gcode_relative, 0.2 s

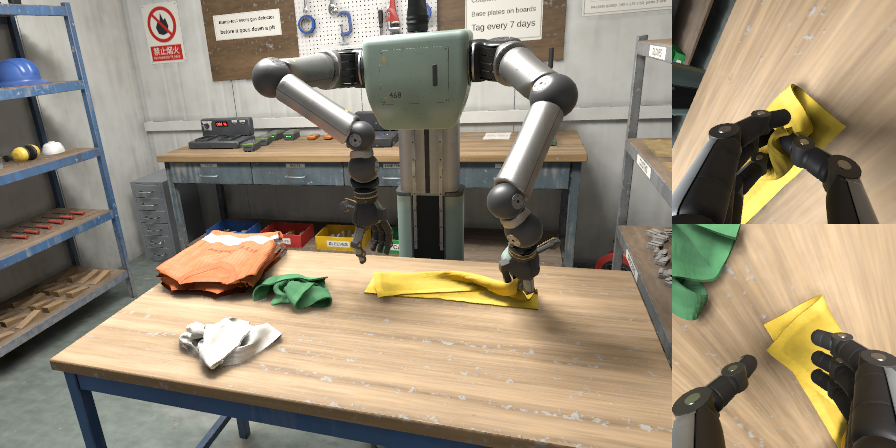R 438 -68 915, -4 2 -100, -91 40 4, 55, tips 0 -37 145, 23 35 147, 0 36 146, -23 35 147. L 438 307 853, -57 0 -82, 72 49 -49, 2, tips 0 4 142, 23 -3 144, 0 -15 148, -23 -4 144. Base. Camera 1663 291 1449, -89 -33 -33, -32 94 -8

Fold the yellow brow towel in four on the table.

T1 G91 G1 X4.3 Y19.0 Z-25.4 A0.3 B1.1 C-1.3 S45.8
T1 M100 (thumb) 0.0 2.3 0.0
T1 M100 (index) 0.0 -1.9 0.0
T1 M100 (middle) 0.0 -1.9 0.0
T1 M100 (ring) 0.0 -1.9 0.0
T2 G91 G1 X0.0 Y0.0 Z0.0 A0.0 B0.0 C0.0 S0.0
